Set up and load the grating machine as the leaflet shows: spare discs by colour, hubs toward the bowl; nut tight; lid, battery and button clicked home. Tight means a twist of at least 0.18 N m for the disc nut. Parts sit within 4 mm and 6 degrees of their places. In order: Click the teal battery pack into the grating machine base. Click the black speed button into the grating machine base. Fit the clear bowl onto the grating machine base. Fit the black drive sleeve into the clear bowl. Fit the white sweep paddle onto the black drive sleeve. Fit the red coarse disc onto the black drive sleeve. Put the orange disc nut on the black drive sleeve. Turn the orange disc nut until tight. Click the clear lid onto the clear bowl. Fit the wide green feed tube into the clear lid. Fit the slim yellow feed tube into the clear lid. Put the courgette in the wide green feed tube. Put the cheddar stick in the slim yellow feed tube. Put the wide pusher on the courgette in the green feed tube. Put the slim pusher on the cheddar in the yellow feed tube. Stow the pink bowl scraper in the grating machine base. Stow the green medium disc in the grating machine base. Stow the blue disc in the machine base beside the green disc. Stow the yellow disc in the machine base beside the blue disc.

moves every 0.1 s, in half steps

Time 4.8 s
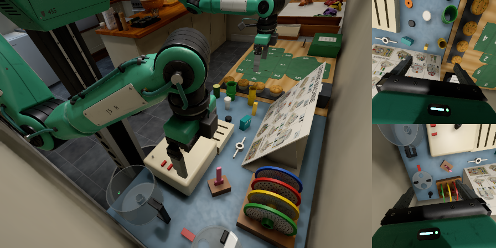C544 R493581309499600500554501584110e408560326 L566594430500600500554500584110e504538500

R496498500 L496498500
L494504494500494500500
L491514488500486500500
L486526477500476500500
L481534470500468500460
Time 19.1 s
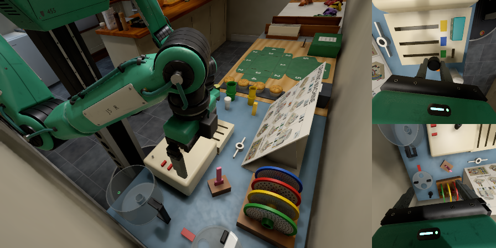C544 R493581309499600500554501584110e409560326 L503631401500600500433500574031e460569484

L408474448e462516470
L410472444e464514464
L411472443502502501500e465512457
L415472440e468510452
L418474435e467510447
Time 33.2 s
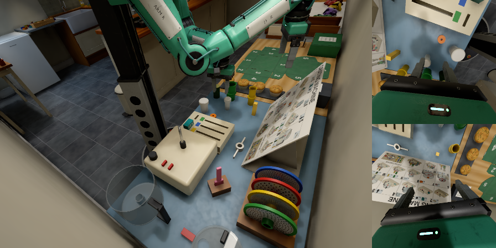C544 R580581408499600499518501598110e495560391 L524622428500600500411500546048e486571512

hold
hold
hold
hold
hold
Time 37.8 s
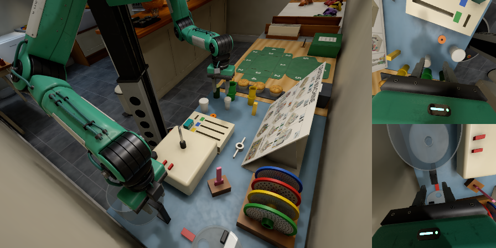C544 R461617299499600500555500584042e392544359 L524622427500600500411500546048e486571512

R498496503
hold
hold
R499524502
R499552502
R498574503
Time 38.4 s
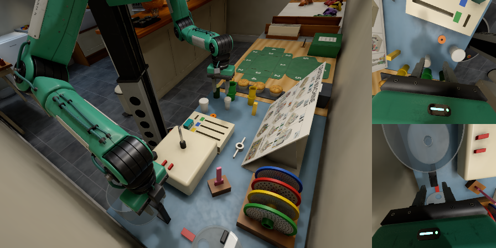C544 R461622299499600500555500584042e394546360 L524622427500600500411500546048e486571512

R496582502
R499570502
R499546502
R499522502
hold
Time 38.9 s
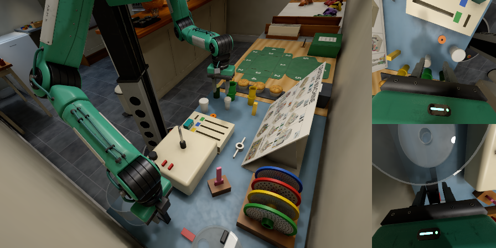C544 R461638299499600500555500584042e399550361 L524622427500600500411500546048e486571512

hold
R498496503499502502460
R498498503499502502460
R499498502500500500464
hold
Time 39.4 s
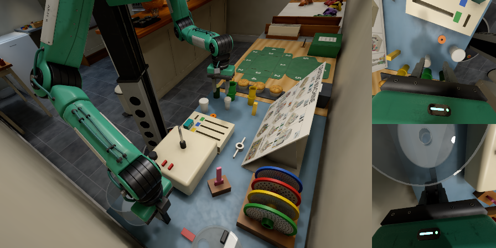C544 R461638299499600500555501583020e399550361 L524622427500600500411500546048e486571512

R499494502
R500472504
R500444504500504500500
R497414508500510500500
R497396512500514500500
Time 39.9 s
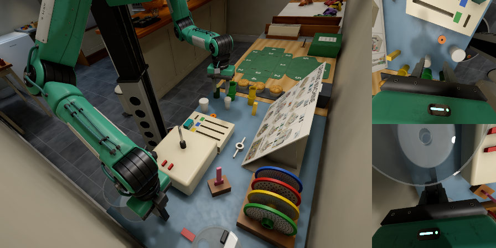C544 R461628300499600500558501581020e395548361 L524622427500600500411500546048e486571512

R497390520501520503500
R498396522501524503500
R499414525500530500500
R499432528500534500500e496512526
R500444531502536501500e503518525
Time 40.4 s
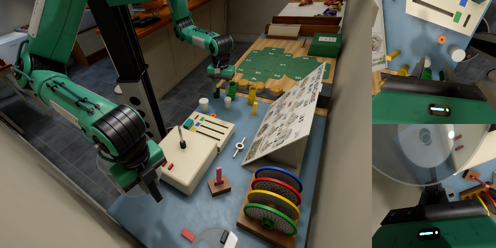C544 R461604305499600499576501565020e389546365 L524622427500600500411500546048e486571512

R500450531502538501500e504516524
R497456531500538500500
R497458531500536500500
R497456531502536501500
R499454532502536501500e500504507
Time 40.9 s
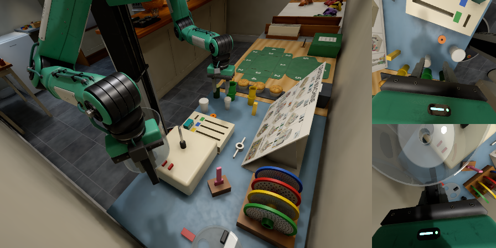C544 R461593313499600499594501535020e390550373 L524622427500600500411500546048e486571512

R500456531502536501500e489492498
R498458529502536501500e484484492
R497462531502536501500e484482492
R499466532502536501500e483484494
R499472532500536500500e484486495
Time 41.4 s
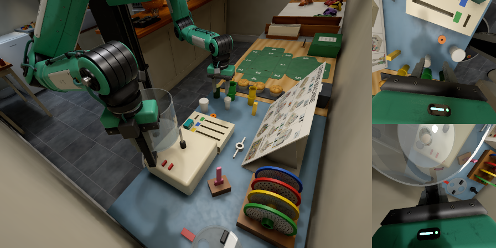C544 R461583320499600499600501501020e387547373 L524622427500600500411500546048e486571512

R499480532501538498500e482486498
R499488532503538499500e484486499
R499494532503536499500e486486501
R499496532502536501500e486488501
R499498532502536501500e485488502
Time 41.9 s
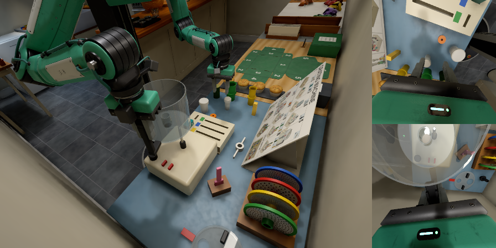C544 R461581328499600499594501467020e382544374 L524622427500600500411500546048e486571512

R497502531503534499500e485490505
R499508528501532498500e493502515
R498512522501524498500
R498512518503516499500
hold
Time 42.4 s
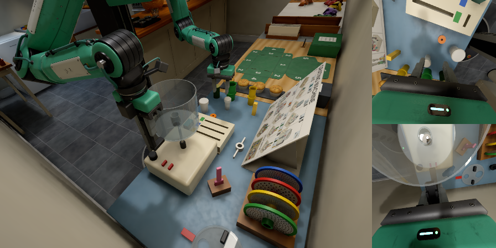C544 R461584334498600500583501444020e381545377 L524622427500600500411500546048e487571512

R500500504
R499498502502500497500
hold
hold
R500514504
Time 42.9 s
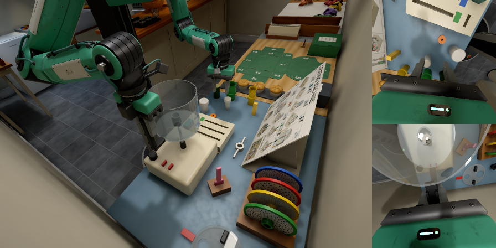C544 R461584334499600500583501444020e381545378 L524622427500600500411500546048e487571512

R500534504
R500554504
R500564504
R499568506
R500562504e506508513
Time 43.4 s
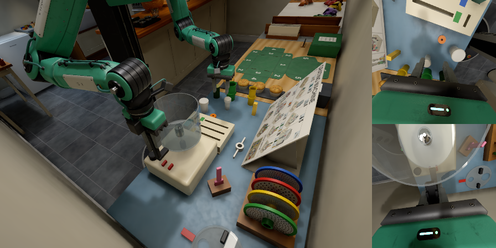C544 R461599334499600500583501444020e382548383 L524622427500600500411500546048e487571512

R498546503e504504505
R498534503e504504505
R498532503501502498500e506508506
R498536503e507508507
R496538502e507508504
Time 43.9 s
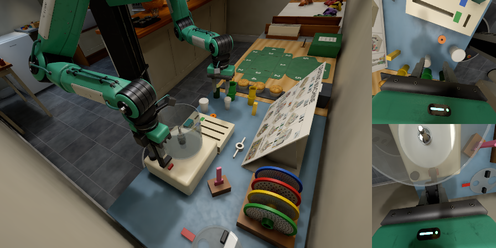C544 R461611335500600501582501443020e383549385 L524622427500600500411500546048e486571512

R497534501e507506504
R497518501
L499498502
hold
hold
R497502501499500502522
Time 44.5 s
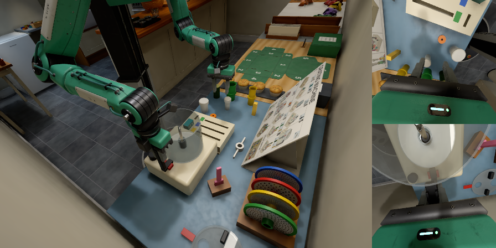C544 R461616335500600500582500443020e384550385 L524622427500600500411500546048e487571512

hold
hold
hold
R500484504
R498462503
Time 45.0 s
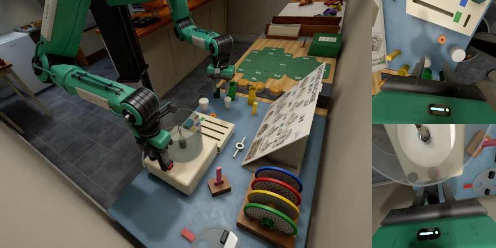C544 R461615335499600500582501443042e384550385 L524622427500600500411500546048e487571512

R499438502
R500418500
R505416496500498500500
R512432488499494502500
R527458475499490502500e516494447
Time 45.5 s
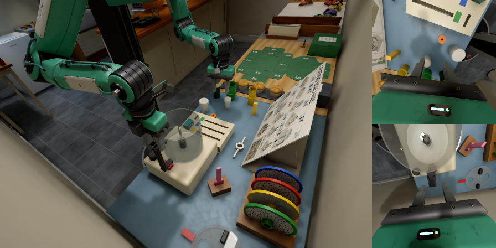C544 R462597333499600499583501445042e383548380 L524622427500600500411500546048e487571512

R543482456496484502500
R556506443493480503494
R563526436493478503500
R566536435493476503500
R564538434492476502500
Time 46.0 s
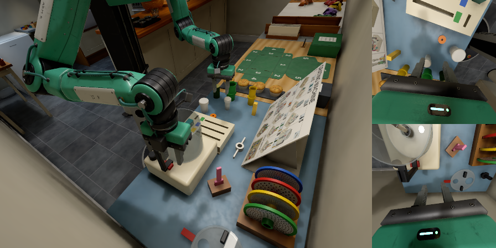C544 R477600318496600495592501460036e396548362 L524622427500600500411500546048e487571512

R565538432492476502500
R567538433492476502500
R567538433492476502500
R567540433493476500500e571496450
R567540433491476499500
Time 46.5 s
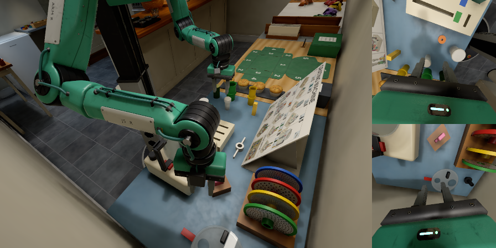C544 R495611300496599488598502481036e414548347 L524622427500600500411500546048e486571512

R567538433491476499500
R567538433491476499500
R567538433491476499500
R569540434491476499500
R569540434492476497500
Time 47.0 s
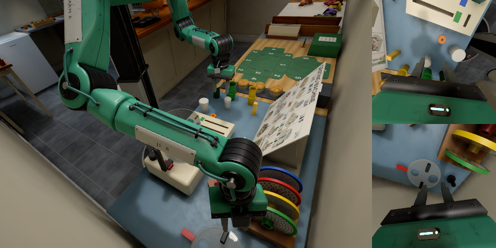C544 R513622281499598480600502503036e436548340 L524622427500600500411500546048e486571513

R567538438492478497500
R562534442492478497500
R553528453494482499500
R539520468494486499500
R523512486497492498500
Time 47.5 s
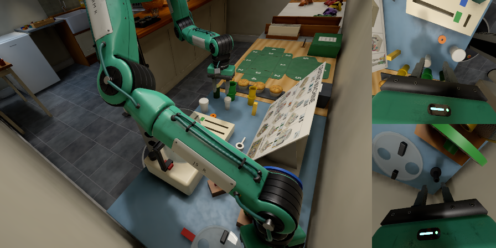C544 R528631266503597475598502520036e459546338 L524622427500600500411500546048e486571513

R508502498
hold
hold
hold
R499512502
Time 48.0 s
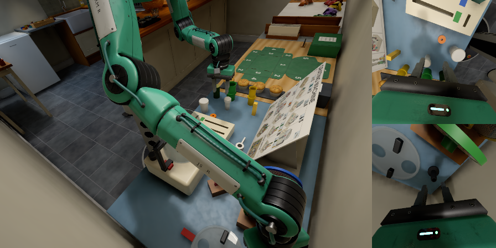C544 R529632265504597475598501521036e461545338 L524622427500600500411500546048e486571513

R498528503
R498540503
R498542503
R498534503
R498522503
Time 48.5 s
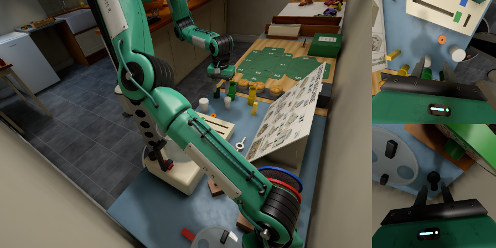C544 R529642265504597475598501521036e470545340 L524622427500600500411500546048e486571513

R498510503
hold
hold
R498496503500500500464
hold
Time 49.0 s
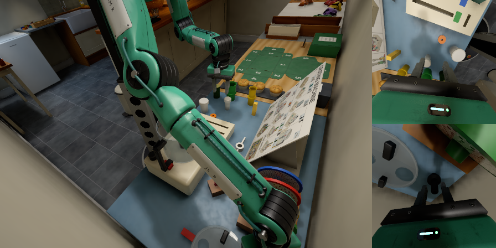C544 R529644265504597475598501521030e472545340 L524622427500600500411500546048e486571513

hold
hold
R498490503
R495470509
R489448517
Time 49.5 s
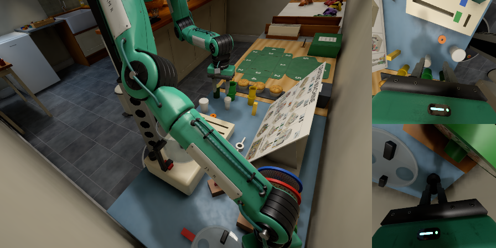C544 R529642266504597475598501521017e469546340 L524622427500600500411500546048e486571513

R477434537500504500500
R465426556500506500500
R458428573500506500500
R453432579500506500500e394498500
R452436585500508500500e405494502
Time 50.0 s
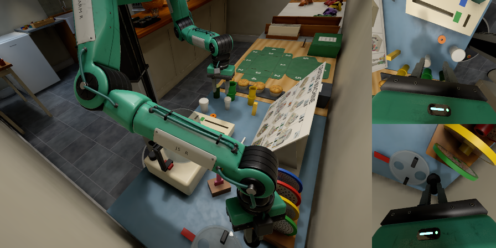C544 R520624280503596474599501517017e440548339 L524622427500600500411500546048e486571513

R452436585500508500500
R452436585502508501500
R450438584502508501500
R450438584500508500500
R453438584500508500500
